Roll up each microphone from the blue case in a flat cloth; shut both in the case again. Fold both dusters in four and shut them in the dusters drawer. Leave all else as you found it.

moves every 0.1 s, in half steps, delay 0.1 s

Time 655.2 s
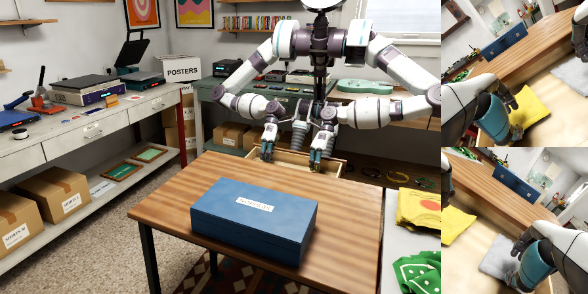C525 R559674590494599486455485412034t521531653i530585654m505585654e500627710 L610673563493599487545515588034t521470653i530415654m506415654e729593549

R496444488470500516500 L494444489470500516500e507504505
R496448488470500516500 L494450489470500516500e505508504
R495456491472500516500 L494456492473500514500e503508505
R497470495480500513500 L495470494477500512500e500510504
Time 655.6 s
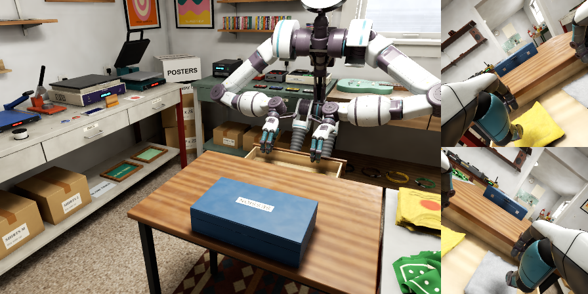C525 R558662587484593467457463418034t521531653i530585654m505585654e500627713 L609662561483593468543537583034t521470653i530415654m506415654e730593550

R498476496484500508500 L495476496482500509500
R499490498491500505500 L500490500
L500496500
hold
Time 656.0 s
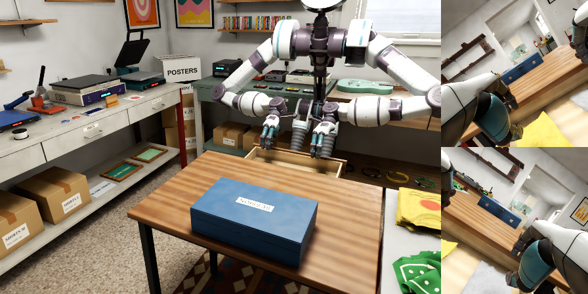C525 R557658586479588458459453421034t521531653i530585654m505585654e501627715 L608658560479589459541546579034t521470653i530415654m506415654e730595551

hold
hold
R503498505496500502500t500504500i500499500m500497500 L503500501498500501500t500504500i500495500m500496500
R506498512493500504500t500505500i500497500m500496500 L504500500496500502500t500508500i500492500m500492500
R514496527486500507500t500505500m500496500e507500526 L512498501495500503500t500510500i500489500m500490500
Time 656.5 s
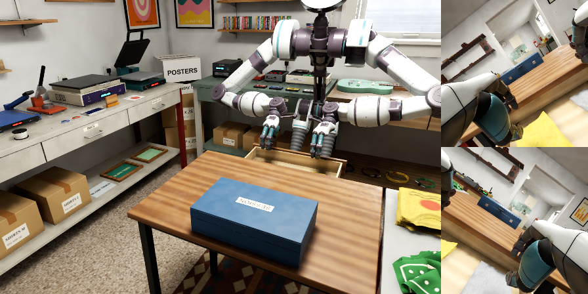C525 R557658586478588458459453422033t521531653i530585654m505584654e501627716 L608658559478588458541547579036t521470653i530414654m506414654e731595551

R518494536480500510500t500504500i500497500m500496500e509500536 L516496501493500504500t501511500i500489500m500489500
R524494546475500513500t500503500i500497500m500496500e516502548 L521494501491500505500t501511500i500490500m500490500
R527494552472500515500t500503500m500496500e521506554 L522494500489500506500
R529492557470500516500t500503500i500497500m500496500e521506554 L522494500489500506500
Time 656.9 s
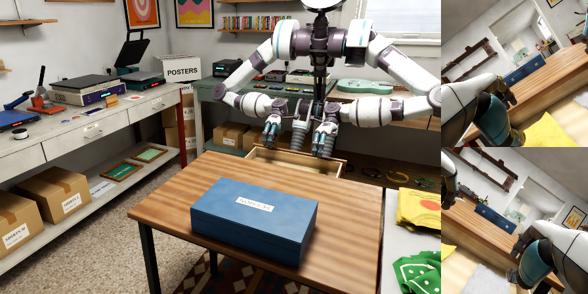C525 R560656592473581448463441428022t521537653i530581654m506579654e503627722 L611657559476586454539551576063t522484653i530400654m505400654e734595553

R528492555469500518500t500503500i500497500m500496500e521504550 L523494501489500506500
R528496555469500518500t500503500i500497500m500496500e523502544 L524492499488500506500
R528500553468500517500t500503500i500497500m500495500e522504538 L524494499488500506500
R526506554470500516500t500503500i500497500 L523496501489500506500
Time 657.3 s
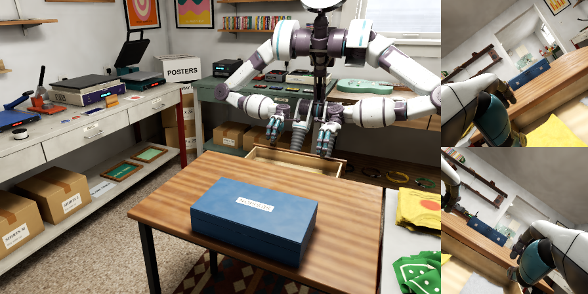C525 R566654602465565432470424443014t522541653i530577654m506574654e507628733 L615655559473581448537559572070t522487653i530397654m505397654e738594555

R525512552470500516500t500503500i500497500 L523494501489500506500
R525516552468500517500t500503500i500497500 L522492500489500506500
R524520551468500517500i500497500 L524494499489500506500
R524524551469500518500t500499500i500499500 L524496499489498506500
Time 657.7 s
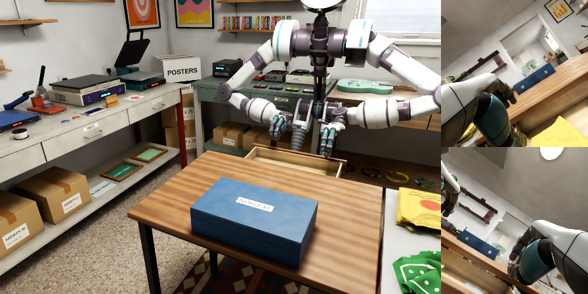C525 R570655613459545420479411460007t522544653i530574654m506570654e511629739 L620654559470576442535565567070t522487653i530397654m505397654e743594558

R523526549471500517500t500504499i500498500m500499500 L524496499488498506500e514498509
R521536541470500516500t499500500i500500501m500500501 L522494500488500506500
R517548532472500515500i500501500m501500500e530532484 L522492500488500506500
R512566519473502514500t500505499i500496499m500498499e536542474 L523496501488500504500
